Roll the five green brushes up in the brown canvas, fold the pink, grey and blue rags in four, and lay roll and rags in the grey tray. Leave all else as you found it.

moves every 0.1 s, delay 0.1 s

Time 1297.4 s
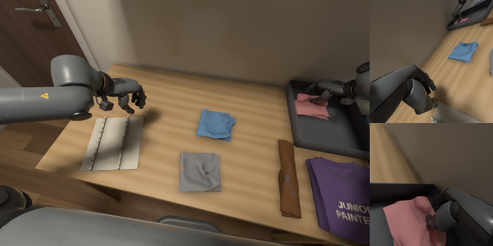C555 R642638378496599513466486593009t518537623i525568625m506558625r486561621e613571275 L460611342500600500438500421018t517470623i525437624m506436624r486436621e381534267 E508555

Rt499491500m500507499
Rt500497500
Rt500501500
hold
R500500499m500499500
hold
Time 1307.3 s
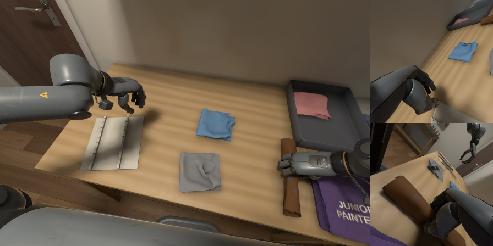C555 R590640295504599514404500526020t516526623i525563625m506562624r486560622e628530225 L460610342500600500438500421018t517470623i525437624m506436624r486436621e381534267 E508555

Rm500498500
Rt501511498i499493498
hold
Ri499492498m500498499
hold
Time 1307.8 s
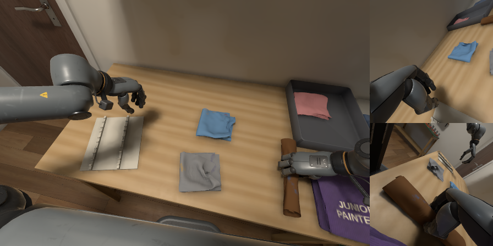C555 R590640295504599514404500526020t516526623i525562625m506562624r486560622e628529225 L460610342500600500438500421018t517470623i525437624m506436624r486436621e381534267 E508555

hold
Rr500496499
hold
Ri499493498
hold
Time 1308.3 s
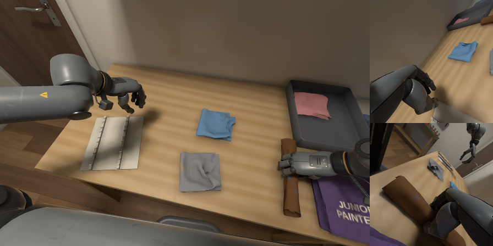C555 R590640295504599514404500526020t516526623i525562625m506561624r486559622e628529225 L460610342500600500438500421018t517470623i525437624m506436624r486436621e381534267 E508555

Rt501511498
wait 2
R501499500
R501496500
R500494500
R499492500t501510498
R500492500
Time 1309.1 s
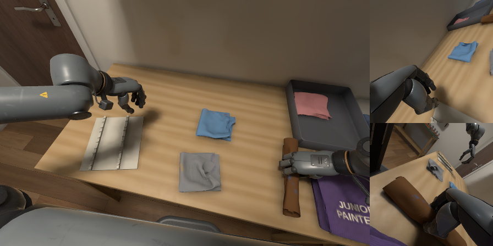C555 R589638295504599514404500526019t517526624i525562625m506561624r486559622e627527225 L460610342500600500438500421018t517470623i525437624m506436624r486436621e381534267 E508555

R500493500t501509498i500494498m500499500
R499493500
R500492500i500495499
R500492500
R499493500t500508499
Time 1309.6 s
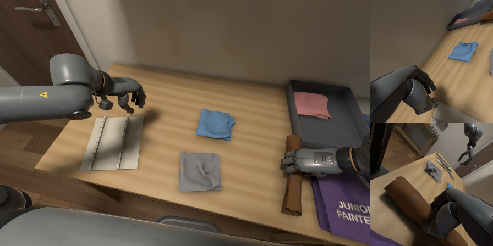C555 R590634295504599514404500526019t517526624i525562625m506561624r486559622e625524224 L460610342500600500438500421018t517470623i525437624m506436624r486436621e381534267 E508555

R499493500
R500493500r500498499
R500493501t500507499
R499493500
Rt500506499i500496499
